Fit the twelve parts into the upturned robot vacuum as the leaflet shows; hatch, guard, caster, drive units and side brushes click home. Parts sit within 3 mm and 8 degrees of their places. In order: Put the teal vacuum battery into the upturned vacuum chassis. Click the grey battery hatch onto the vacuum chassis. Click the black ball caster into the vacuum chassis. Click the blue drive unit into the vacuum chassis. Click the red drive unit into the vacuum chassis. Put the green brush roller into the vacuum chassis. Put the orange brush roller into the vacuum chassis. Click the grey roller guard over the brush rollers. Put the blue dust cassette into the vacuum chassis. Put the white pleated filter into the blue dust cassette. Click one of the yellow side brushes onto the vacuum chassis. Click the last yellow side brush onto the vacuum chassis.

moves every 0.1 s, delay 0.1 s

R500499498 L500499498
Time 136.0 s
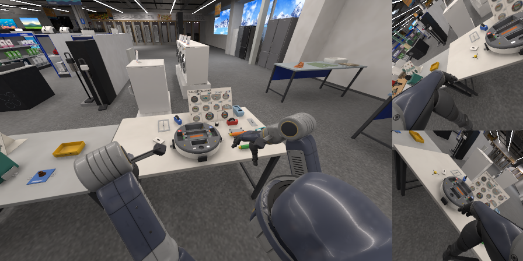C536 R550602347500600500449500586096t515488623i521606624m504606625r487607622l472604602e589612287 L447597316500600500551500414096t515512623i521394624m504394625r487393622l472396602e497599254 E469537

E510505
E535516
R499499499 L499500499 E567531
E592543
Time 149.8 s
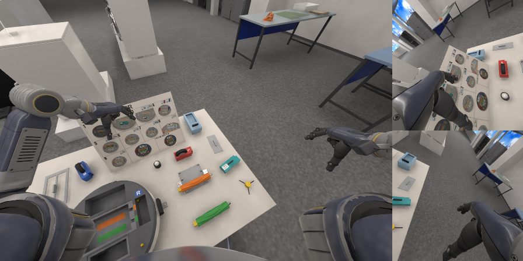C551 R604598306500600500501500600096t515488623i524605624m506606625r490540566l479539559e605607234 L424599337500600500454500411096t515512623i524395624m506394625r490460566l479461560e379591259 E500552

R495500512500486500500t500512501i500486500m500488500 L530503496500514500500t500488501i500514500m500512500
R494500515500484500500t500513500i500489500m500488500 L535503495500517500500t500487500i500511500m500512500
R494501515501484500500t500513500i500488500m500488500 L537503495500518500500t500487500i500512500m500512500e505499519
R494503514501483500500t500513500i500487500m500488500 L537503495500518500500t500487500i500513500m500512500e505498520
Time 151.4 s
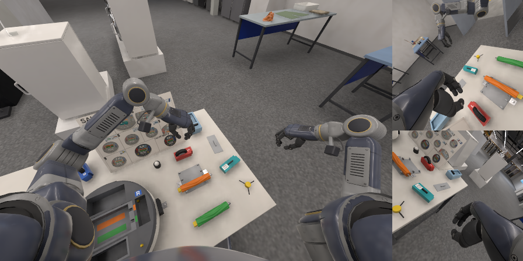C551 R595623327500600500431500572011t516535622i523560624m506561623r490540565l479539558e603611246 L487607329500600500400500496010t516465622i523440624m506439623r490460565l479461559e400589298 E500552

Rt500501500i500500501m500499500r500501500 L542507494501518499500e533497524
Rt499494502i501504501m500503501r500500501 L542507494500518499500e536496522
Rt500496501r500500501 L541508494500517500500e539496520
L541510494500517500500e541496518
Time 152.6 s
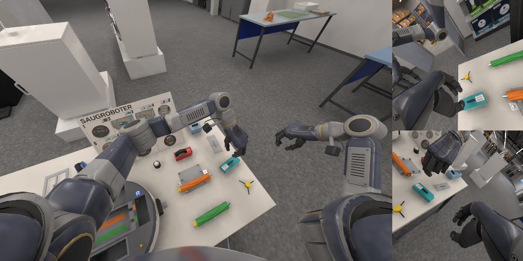C551 R595623327500600500431500572020t515529624i524564625m506564625r490540566l478539559e603610246 L539630323499600499430500571020t515470624i523436625m506436625r490460566l478461560e454586315 E500552

L506538499501508499500
L501526499501505499500
L499513499
L499503499500501500500
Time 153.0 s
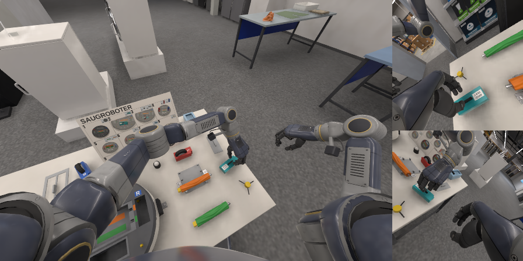C551 R595623327500600500431500572020t515529624i524564625m506564625r490540566l478539559e603611246 L543647322500600500440500580020t515470624i523436625m506436625r490460566l478461560e463590312 E500552

hold
hold
hold
hold
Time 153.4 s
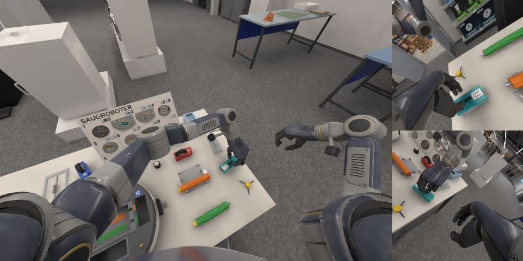C551 R595623327500600500431500572020t515529624i524564625m506564625r490540566l478539559e603611246 L543648322500600500441500581020t515470624i523436625m506436625r490460566l478461560e463590311 E500552

R498498499
L498498499
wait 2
R499499498
hold
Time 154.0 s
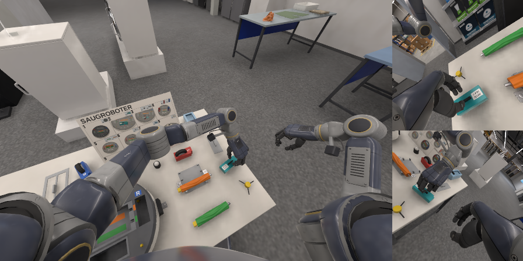C551 R595623327500600500431500572020t515529624i524564625m506564625r490540566l478539559e603610246 L543648322500600500441500581020t515470624i523436625m506436625r490460566l478461560e463590311 E500552

L498503500
L497510501500499499500
L497514501t500495500i500504500m500505500
L498515500
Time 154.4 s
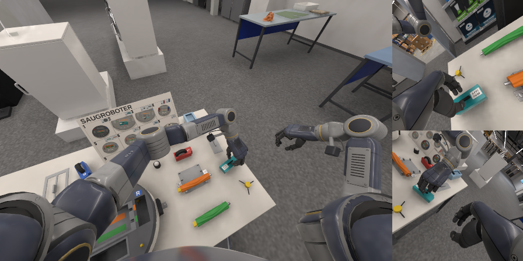C551 R595623327500600500431500572020t515529624i524564625m506564625r490540566l478539559e603611246 L543650323500600500441500580020t515470624i523436625m506436625r490460566l478461560e463591311 E500552

L499511499m500505500
Lt500496500i500504500m500505500
Lt500496500i500504500m500505500
Li500504500m500505500
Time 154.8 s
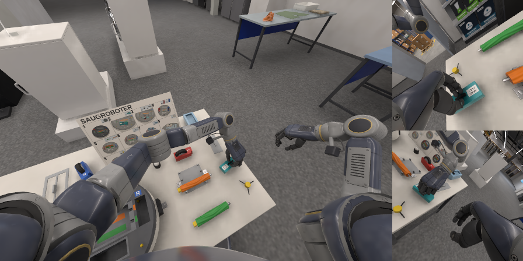C551 R595623327500600500431500572020t515529624i524564625m506564625r490540566l478539559e603611246 L543654323501600500440501580010t515466624i523440625m506442626r490460566l478461560e464592310 E500552

Lt500496500i500504500
Lt500501500i500504500m500500499
Li500505500
Lt501495498i500501499m500504498r500500499
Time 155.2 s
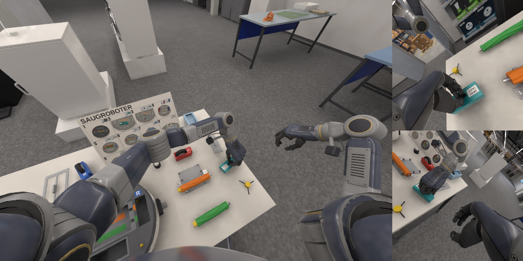C551 R595623327500600500431500572020t515529624i524564625m506564625r490540566l478539559e603611246 L543654323501600500440501580004t515463625i524445626m506445626r490460566l478461560e464592310 E500552

Lt501486496i499504498m500508498r500500497l501499498
Lt502479492i498506496m499510496
L499497499t502479492i498508496m499510495r500500497l501500497
L499487499i498508497r500500497l500500498
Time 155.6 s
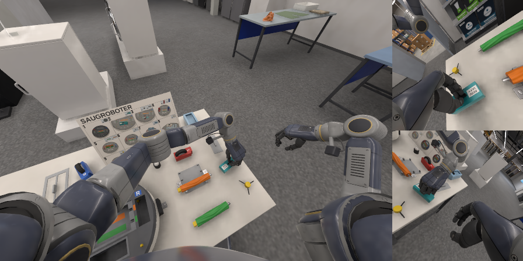C551 R595623327500600500431500572020t515529624i524564625m506564625r490540566l478539559e603611246 L542654323501600500440500580002t515462624i523446625m506446626r490460564l479460558e464592310 E500552

L499473498r500500497l500500498
L499458494r500500497l500500498e492485510
L499449488500501500500t502481493r500500497l501499498e491482511
L497449479500502500500e491486509
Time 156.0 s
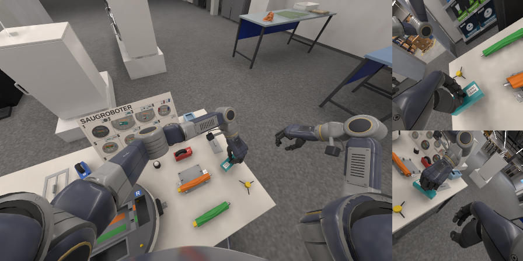C551 R595623327500600500431500572020t515529624i524564625m506564625r490540566l478539559e603611246 L542644322501600500440500580001t515461624i523445625m506446625r490460561l479460555e461589312 E500552

L496454469500503500500r500499497l500499498e491489507
L495463460500503501500e491493504
L495472453500503501500e493498502
L494482448500503500500r499499498l500499498e494503500
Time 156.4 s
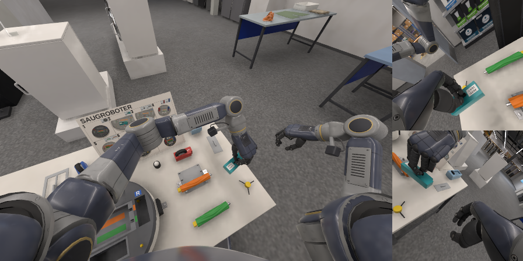C551 R595623327500600500430500572020t515529624i524564625m506564625r490540566l478539559e603610246 L541624310500600501444500583001t515461624i523445625m506446625r490459558l479459553e456584315 E500552

L493489446499504500500e496506498
L492494445499504500500e499507497
L491498445499504500500t501482493m499510495r500498499e500507497
L485500447499505500500
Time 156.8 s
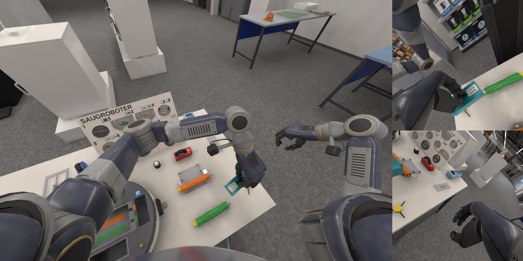C551 R595623327500600500431500572020t515529624i524564625m506564625r490540566l478539559e603610246 L538618287500600501448499586001t515461624i523445625m506446625r490459556l478458551e454586315 E500552

L480499452500505500500
L478499463500505500500
L481499476499505500500
L489499488
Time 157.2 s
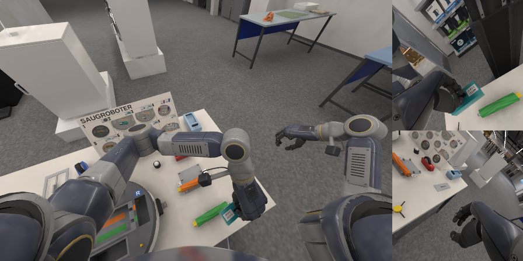C551 R595623327500600500431500572020t515529624i524564625m506564625r490540566l478539559e603610247 L531619267500600501455499589001t515461624i523445625m505446625r490457555l478458551e452590314 E500552

hold
L499499500500500500500
R499499499
L499499499 B500500501
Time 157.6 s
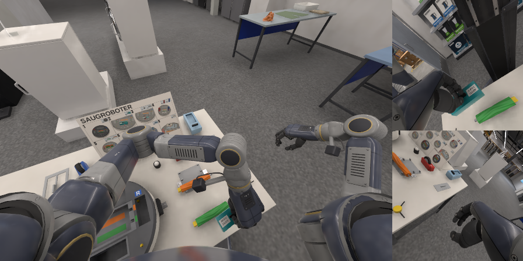C551 R595623327500600500431500572020t515529624i524564625m506564625r490540566l478539559e603610247 L528619264500600500457500590001t515461624i523445625m505446625r490457555l478458551e451591313 E500552

B499504508
B496511522
B493518537
B490523550
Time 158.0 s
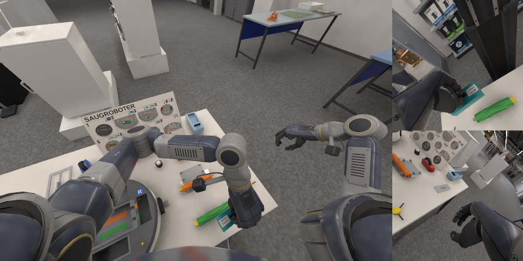C551 R594623327499600500431499572020t515529624i524564625m506564625r490540566l478539559e601610246 L527619264499600500457500590001t515461624i523445625m505446625r490457555l478458551e449591313 E500552

Lt500482493m501511494 B488528560
B487531567
B486532569
B487531567
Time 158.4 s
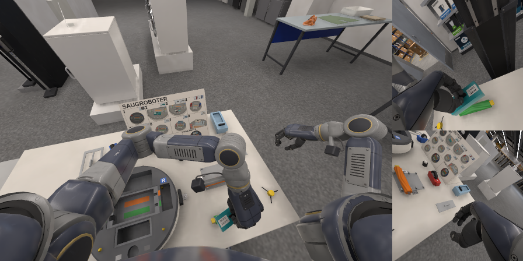C551 R594622327500600500430500572020t515529624i524564625m506564625r490540566l478539559e603610246 L528619264500600500457500590001t515461624i523445625m508446625r490457555l478458551e451591313 E500552

B488528562
B490524553
B492519541
B495513527
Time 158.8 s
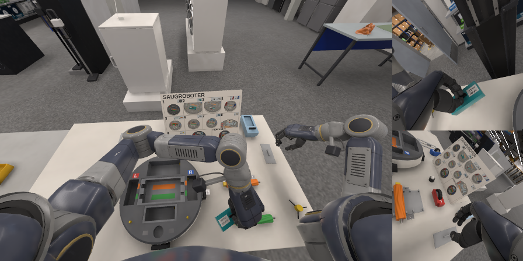C551 R595622327500600500430500572020t515529624i524564625m506564625r490540566l478539559e604610246 L528619264500600500457500590001t515462624i523445625m508447625r490457555l478458551e452591313 E500552

B498506512
hold
hold
hold
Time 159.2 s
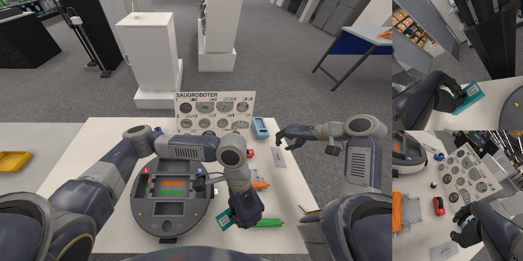C551 R595622327500600500431500572020t515529624i524564625m506564625r490540566l478539559e604610247 L528619264500600500457500590001t515462624i523445625m508447625r490457555l478458551e452591313 E500552

hold
hold
hold
hold
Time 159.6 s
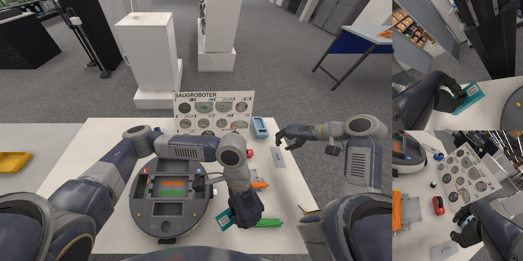C551 R595623327500600500431500572020t515529624i524564625m506564625r490540566l478539559e603610247 L528619264500600500457500590001t515462624i523445625m508447625r490457555l478458551e451591313 E500552

hold
L486499500500503500500
L471499502500506500500
L457499503500510500500
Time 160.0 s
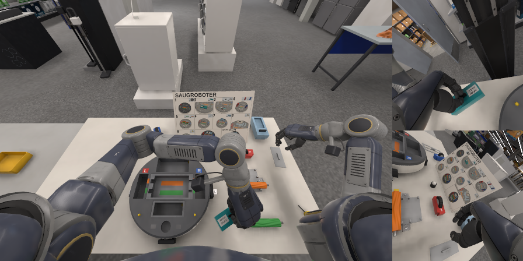C551 R595623327499600500431500572020t515529624i524564625m506564625r490540566l478539559e602610247 L525619264500600500459500591001t515462624i523445625m508447625r490457555l478458551e449591313 E500552

L448499504500512500500e461505495
L444500504500512500500e455503492
L443501504500512500500e453503488
L444503504500513501500t501482493i499508497m497512493
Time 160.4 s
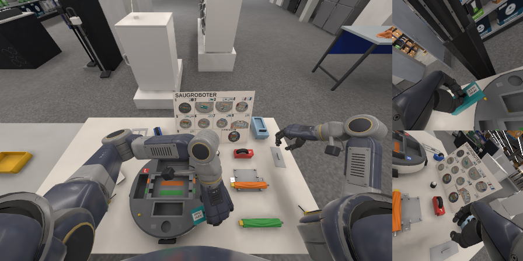C551 R595623327500600500430500572020t515529624i524564625m506564625r490540566l478539559e603610247 L505619266501600500474500596001t515462624i523445625m508447625r490457555l478458551e432594311 E500552

L445506504500512501500e452495483
L446511504500512501500e448485483
L450516504500512501500e451478483
L465520503500509501500e467485486
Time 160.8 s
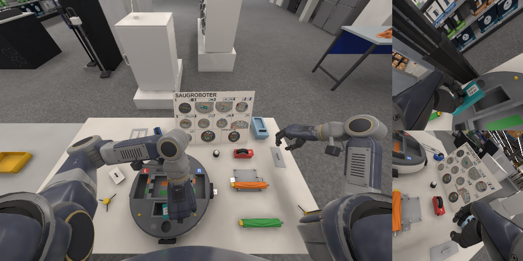C551 R595623327500600500431500572020t515529624i524564625m506564625r490540566l478539559e603610247 L481622269501600500492500600001t516462624i524445625m508447625r490457555l478458551e410592303 E500552

L481521501500506501500e484496490
L493513500
hold
L500500499
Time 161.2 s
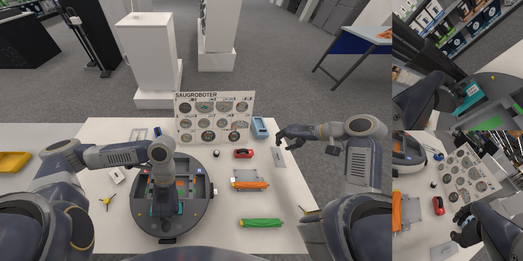C551 R595622327500600500431500572020t515529624i524564625m506564625r490540566l478539559e604610247 L471629270500600500501500600001t516462624i524445625m508447625r490457555l478458551e401589298 E500552

hold
hold
L500501500500502502500
L501503501499503504500
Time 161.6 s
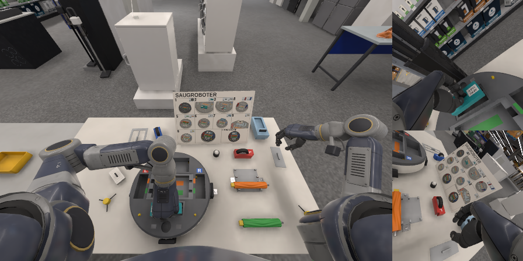C551 R595622327500600500431500572020t515529624i524564625m506564625r490540566l478539559e603610247 L471630270500600500501500600001t516462624i524445625m508447625r490457555l478458551e401589298 E500552

L502504501498503505500
L502504501498503504500
L500505500499502502500
L499505499
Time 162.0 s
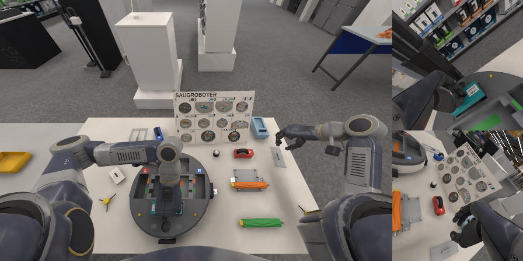C551 R595622327500600500431500572020t515529624i524564625m506564625r490540566l478539559e603610247 L472632271494600498505503600001t516462624i524445625m508447625r490457555l478458551e406589302 E500552

L499504499
L499504499
L500505499
L501505499
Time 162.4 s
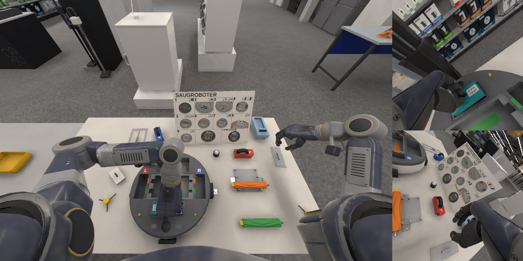C551 R595622327500600500431500572020t515529624i524564625m506564625r490540566l478539559e603610247 L472634271493600497507503600001t516462624i524445625m508447625r490457555l478458551e406590302 E500552

L500504499500500498500
L498504499500500496500
L497504499501500495500
L497504499501500496500
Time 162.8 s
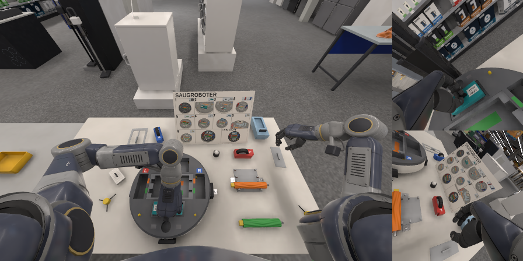C551 R595623327500600500431500572020t515529624i524564625m506564625r490540566l478539559e603610247 L472636271495600497507503600001t516462624i524445625m508447625r490457555l478458551e404591300 E500552

L498504499500500497500
L498505499
L499505499500500499500i498507497
L499504499
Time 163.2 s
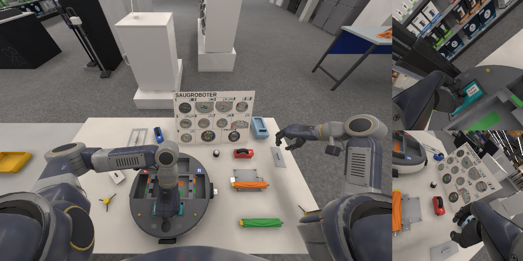C551 R595622327500600500431500572020t515529624i524564625m506564625r490540566l478539559e603610247 L471639271501600498507502600001t516462624i524445625m508447625r490457555l478458551e402592297 E500552

L499504499
L499505499
L499505499
L500504499
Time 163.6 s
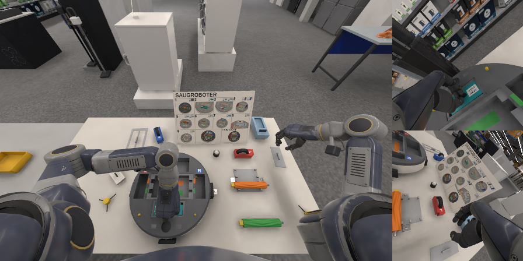C551 R595622327500600500431500572020t515529624i524564625m506564625r490540566l478539559e603610247 L471641271501600498507502600001t516462624i524445625m508447625r490457555l478458551e401593296 E500552

L500504500
L499505499
L499505499
L499504499
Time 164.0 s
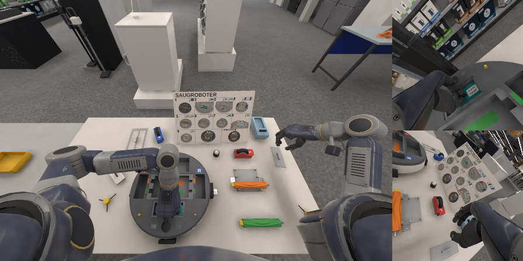C551 R595622327500600500431500572020t515529624i524564625m506564625r490540566l478539559e603610247 L471644271501600498507502600001t516462624i524445625m508447625r490457555l478458551e401594295 E500552

hold
L499501499
hold
hold
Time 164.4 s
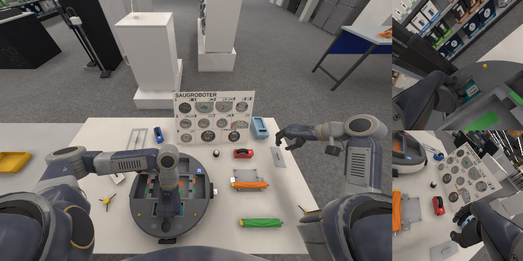C551 R595623327500600500431500572020t515529624i524564625m506564625r490540566l478539559e603610247 L471644271501600497507503600001t516462624i523446625m508447625r490457555l478458551e401594295 E500552

L499499499500500500500
hold
hold
hold
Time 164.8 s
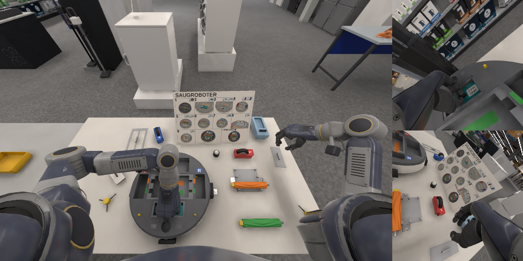C551 R595622327500600500431500572020t515529624i524564625m506564625r490540566l478539559e603610247 L471644271501600497507503600001t516462624i523446625m508447625r490457555l478458551e401594295 E500552

R503500500500495500500 L500501499t500489496i500504499m498508496
R508500502500490500500 L500502499501500500500t500498500i500501500m500501500
R512501504500486500500 Lt500501500i500499500m500499500
R514502505500483500500 L500499499t500502500i500497500m501497500
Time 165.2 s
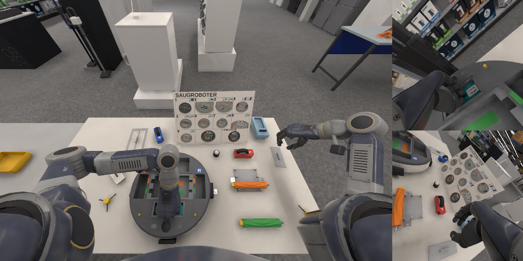C551 R597623328500600500424500564020t515529624i524564625m506564625r490540566l478539559e605609248 L471644271501600497507503600003t515464625i524445625m507447625r490457555l478458551e401594295 E500552

R515503505501483500500 L499491499t500503500i500496500m500495500
R516506505501483500500 L499480499500499500500t500499500i500501500m500500499
R516510505500482499500 L497475501500493500500t500505500i500494500m500493500r500501502l500501501
R516516505500482499500 L493475503501486500500t500511499i500488500m500486500r500502506l500501503
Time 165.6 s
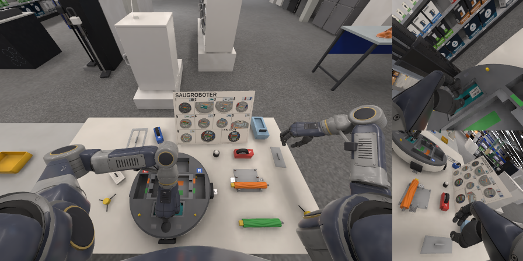C551 R605625331499600500409499542020t515529624i524564625m506564625r490540566l478539559e609602255 L471638271501600497505503600007t516465625i524443625m508444625r490457556l478458551e401593296 E500552

R515527505500484499500 L489479507501483500500m499486501r500501504l500501503
R513537504500485499500e500494515 L486483510500482500500r500503504l501502506
R509544503500488500500e496499512 L484487512500482500500i500497500r500501505
R505545501501492500500e494504510 L483490513500482500500l500500503
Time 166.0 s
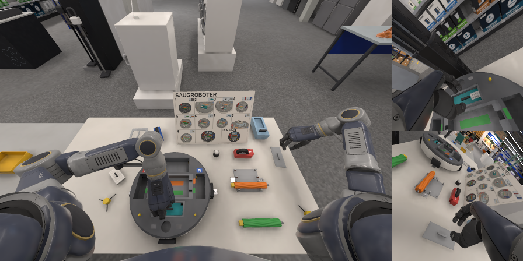C551 R611637333500600500402500521020t515529624i524564625m506564625r490540566l478539559e611598262 L467630274502600498482502598030t515476624i524431625m507431625r490459560l478460555e392590288 E500552

R501537499501495499500e495505506 L482492514500482500500t500501501l500500502
R500525499 L481494514500482500500r500500502l500500502
R499513499500499499500 L480495515500482501500
L479496516500483501500e486492474
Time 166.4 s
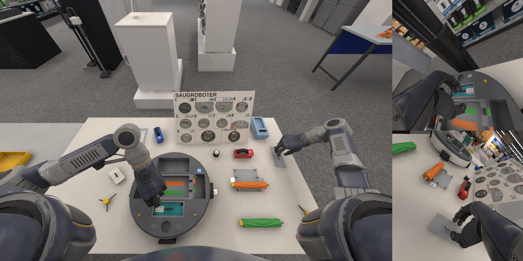C551 R612653333500600500401500513020t515529624i524564625m506564625r490540566l478539559e609600265 L460627281503600499456502590032t515477624i524430625m507430625r490460565l478461559e383588275 E500552

L478497517501483500500
L479497517501482500500
L479497516500482501500
L479497517500482501500
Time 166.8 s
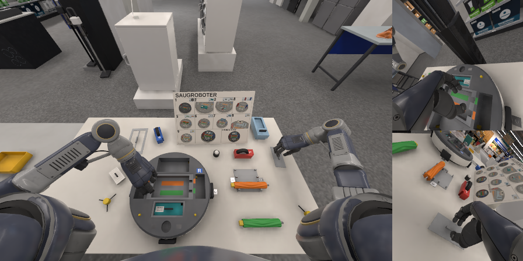C551 R612655333501600500401501512020t515529624i524564625m506564625r490540566l478539559e608600265 L450625290502600500431502572032t515477625i524430625m507430625r490460566l478461560e378586263 E500552

L479498517500482500500
L480498516500482500500
L480498516501483501500e497496485
R500499499 L480498515501483501500e497495486
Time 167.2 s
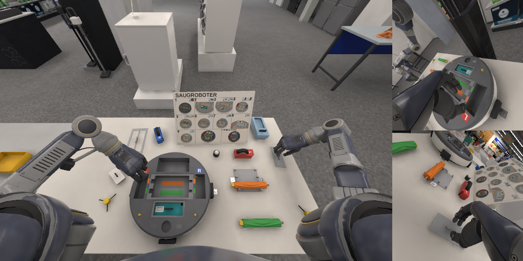C551 R612654333501600500401501512020t515529624i524564625m506564625r490540566l478539559e608600265 L441624298502600500413502550032t515477625i524430625m507430625r490460566l478461560e376586254 E500552

L481498515500482500500e498498487
L481498515500482500500
L481499515500482500500
L481499515500482500500
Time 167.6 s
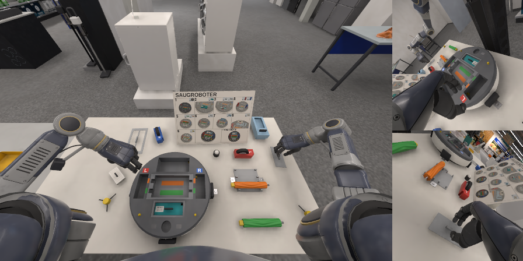C551 R612654333501600500401501512020t515529624i524564625m506564625r490540566l478539559e609600265 L432623305501600500403501525032t515477625i524430625m507430625r490460566l478461560e375584248 E500552

L482499515501482501500
L482500514501482501500e500497492
L482500514500483500500
L482500514500483500500
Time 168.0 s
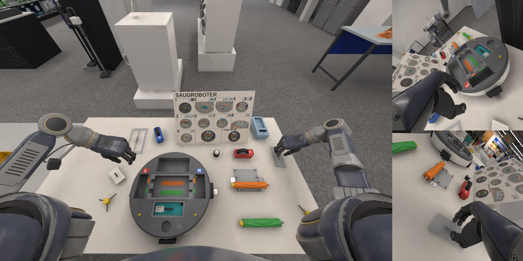C551 R612654333501600500401501512020t515529624i524564625m506564625r490540566l478539559e609600265 L424623312501600501400501497032t515477625i524430625m507430625r490460566l478461560e375584243 E500552

L482500514500482500500
L482499514500482500500
L482499514500482501500
L483499514501482501500e500498496
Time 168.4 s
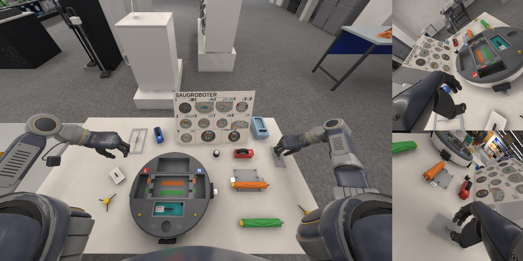C551 R612654333501600500401501512020t515529624i524564625m506564625r490540566l478539559e609600265 L416623319501600500405501470032t515477625i524430625m507430625r490460566l478461560e376585240 E500552

L483500514501482500500e500498497
L482500514500482500500e499497497
L482499514500482500500e499497500
L483499514500483501500e500500500
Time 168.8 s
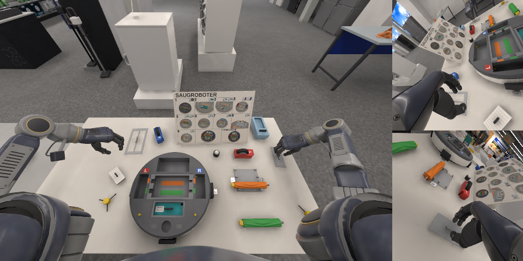C551 R612654333501600500401501512020t515529624i524564625m506564625r490540566l478539559e609600265 L408623326500600500417500445032t515477625i524430625m507430625r490460566l478461560e375584239 E500552

L487499511501487501500e500500501
L491500507501491500500
L495500502500495500500
hold
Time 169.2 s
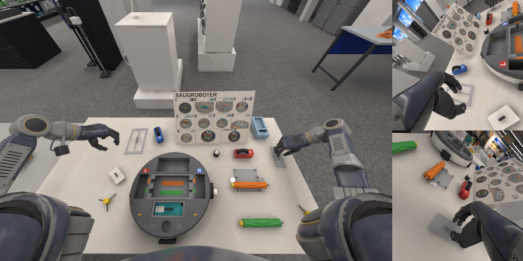C551 R612654333501600500401501512020t515529624i524564625m506564625r490540566l478539559e609600265 L403623330500600500428500431032t515477625i524430625m507430625r490460566l478461560e375584239 E500552

hold
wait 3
R501500500 L501500499
hold
hold
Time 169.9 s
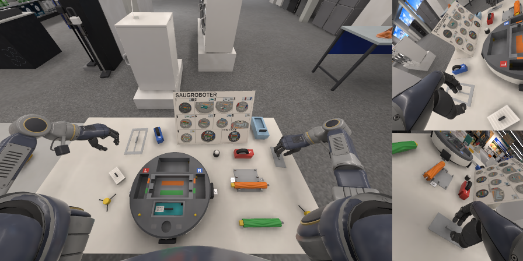C551 R613654333501600500401501512020t515529624i524564625m506564625r490540566l478539559e609600265 L403623330500600500428500430032t515477625i524430625m507430625r490460566l478461560e375584238 E500552

hold
R499506500500500501500 L500500499
R498512501501499501500t500504500i500497500m500497500
R498514501t500505500i500496500m500496500
